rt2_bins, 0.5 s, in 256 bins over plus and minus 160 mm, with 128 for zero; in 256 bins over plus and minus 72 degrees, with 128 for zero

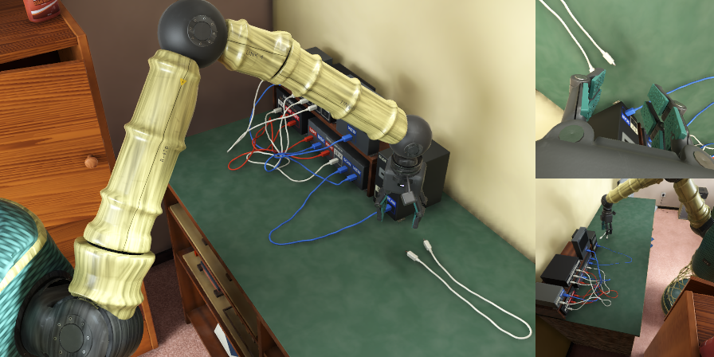R 649 -624 942, 13 1 -99, -2 100 1, 66. Base. Camera -404 -744 1862, 72 30 -62, 36 -93 -3

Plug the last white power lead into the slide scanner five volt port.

0 121 100 100 127 128 197 104 128 128 128
